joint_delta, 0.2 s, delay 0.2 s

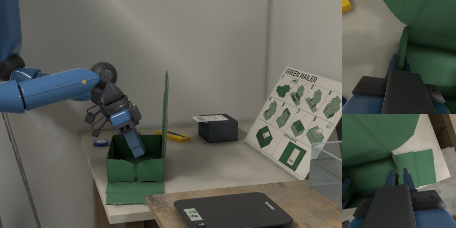R joints -16 -8 109 -9 -79 22, 464 -141 950, 40 -4 -91, -11 -99 0, 25. L joints -21 -7 92 -12 -52 21, 485 99 876, 56 -4 -83, -8 -100 0, 13. Torso joints 830. Base. Camera 397 -1513 1379, 11 97 -23, 99 -11 0

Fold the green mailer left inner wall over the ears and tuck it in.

R716531483588364273475 L442519465455508581491 B500500500
